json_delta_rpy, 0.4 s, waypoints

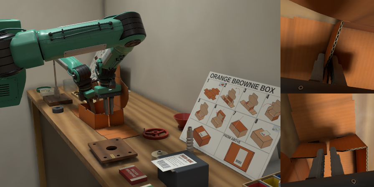R 509 9 74, 0 1 -100, -100 -4 -1, 12. L 504 217 21, 21 2 -98, 3 -100 -1, 13. Base. Camera -32 -1345 521, 45 86 -24, 88 -47 -3

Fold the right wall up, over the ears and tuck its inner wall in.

{"right": {"position": {"x": -1.1, "y": 0.4, "z": -9.8}, "rotation": {"roll": 0.1, "pitch": 0.5, "yaw": 0.2}}, "left": {"position": {"x": 1.3, "y": -1.7, "z": -0.2}, "rotation": {"roll": -0.1, "pitch": 0.0, "yaw": 0.0}, "grip": 0.00}}
